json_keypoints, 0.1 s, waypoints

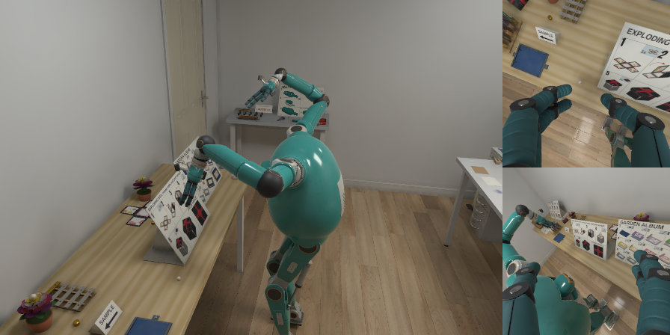R 272 -235 554, 42 76 -50, 66 -63 -40, 126, tips 0 -75 146, 12 74 147, -12 74 147. L 381 482 342, 32 23 -92, 37 -92 -10, 40, tips 0 29 145, 12 -28 146, -12 -28 146. Base. Camera -162 1661 1068, 21 -88 -42, -97 -24 1
{"right": {"points": [220.6, -325.5, 613.4, 223.1, -188.4, 582.6, 320.0, -281.2, 524.5], "thumb": [0.0, -74.9, 145.6], "index": [11.5, 73.7, 146.7], "middle": [-11.5, 73.7, 146.7]}, "left": {"points": [342.7, 454.6, 451.9, 392.1, 454.0, 338.5, 370.1, 509.5, 344.5], "thumb": [0.0, 29.1, 145.0], "index": [11.5, -27.8, 146.4], "middle": [-11.5, -28.2, 146.2]}, "base": [0.0, 0.0, 0.000]}

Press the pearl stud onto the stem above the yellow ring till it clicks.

{"right": {"points": [221.9, -325.2, 612.4, 224.2, -188.1, 582.0, 321.6, -280.3, 524.1], "index": [11.5, 73.6, 146.8], "middle": [-11.5, 73.6, 146.8]}, "left": {"points": [344.7, 455.6, 451.0, 393.9, 454.8, 337.4, 371.6, 510.8, 343.5], "thumb": [0.0, 28.9, 145.0], "index": [11.5, -28.5, 146.5], "middle": [-11.5, -28.3, 146.3]}, "base": [-7.7, -10.6, 0.070]}
